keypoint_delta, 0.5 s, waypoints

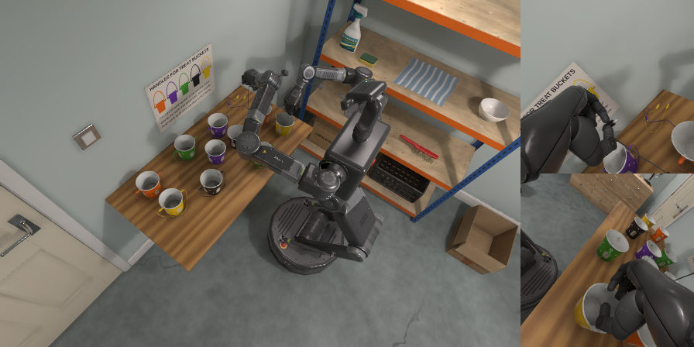R 257 1181 1112, 4 100 -3, -60 0 -80, 11, tips 17 29 106, 17 66 108, 6 44 74, -10 40 66, -22 39 59. L 19 1003 1108, -18 95 25, 56 31 -77, 1, tips 17 -35 107, 19 -55 108, 7 -45 63, -10 -43 56, -22 -42 51. Base. Camera 2143, 6 85 52, 100 -7 0

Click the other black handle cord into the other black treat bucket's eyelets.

R501484490471499517481500534t501505499i501493498m500500499r500500499l500500500 L501463500497499503501502496t500493497i501507496m500500500r500500500l500500500 B500500500
